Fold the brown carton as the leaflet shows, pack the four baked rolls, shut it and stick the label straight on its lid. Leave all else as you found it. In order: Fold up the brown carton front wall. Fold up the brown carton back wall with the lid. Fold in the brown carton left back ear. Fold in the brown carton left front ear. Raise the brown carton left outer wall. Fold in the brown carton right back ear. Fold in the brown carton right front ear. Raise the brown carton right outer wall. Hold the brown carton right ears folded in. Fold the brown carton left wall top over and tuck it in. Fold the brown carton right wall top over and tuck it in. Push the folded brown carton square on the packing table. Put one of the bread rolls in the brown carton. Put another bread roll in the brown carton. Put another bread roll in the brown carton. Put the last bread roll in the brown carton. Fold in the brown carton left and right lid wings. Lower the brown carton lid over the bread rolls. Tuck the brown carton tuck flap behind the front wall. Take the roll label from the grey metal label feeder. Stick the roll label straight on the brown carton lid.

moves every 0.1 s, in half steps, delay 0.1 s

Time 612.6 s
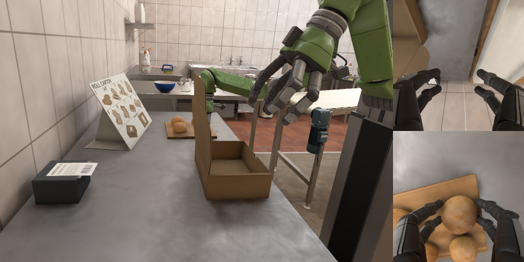C519 R513600541493600500495500400057t518465647i518538647m482539647r482461647e591542516 L534529361451587493513500401066t519541643i518459643m482459643r482541643e617522396

Ri500496500
hold
hold
hold
R508466499
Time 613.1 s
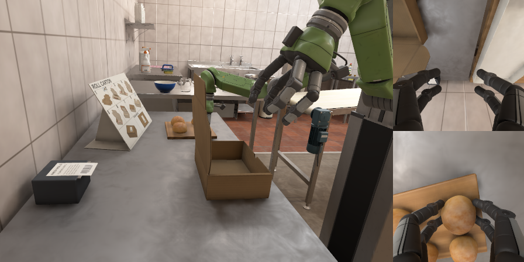C519 R513600541493600500495500400052t518466646i518534647m482535647r482465647e591542516 L535529361451587493513500401066t519541643i518459643m482459643r482541643e617522396

R514432498
R517416494
R519420482500498500500
R518436444500494500500
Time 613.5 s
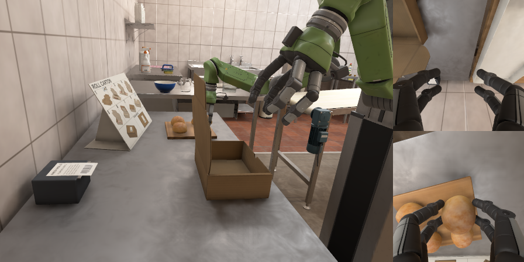C519 R516587540493600501495500400052t518466646i518534647m482535647r482465647e592539515 L535529361451587493513500401066t519541643i518459643m482459643r482541643e617522396

R515458401500490500500
R515472377500486498500
R513476371498486498500
R514478369498486500500e514492468
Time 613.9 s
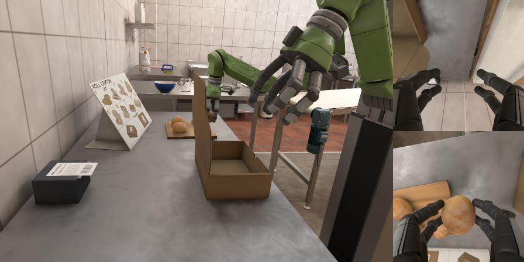C519 R519578519493600501503501400052t518466646i518534647m482535647r482465647e597537510 L535529361451587493513500401066t519541643i518459643m482459643r482541643e617522396

R515482371498486500500e512490469 Le500500500
R513484373498488500500
R511490374498490500500
R506494380498494502500
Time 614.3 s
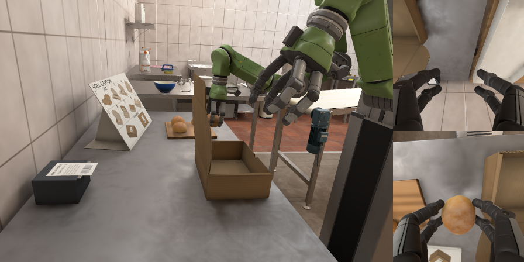C519 R522575492493600500512501401052t518466646i518534647m482535647r482465647e599536503 L535529361451587493513500401066t519541643i518459643m482459643r482541643e617522396

R504498381
R502500381498500502500
R502502381
R502502383498500502500
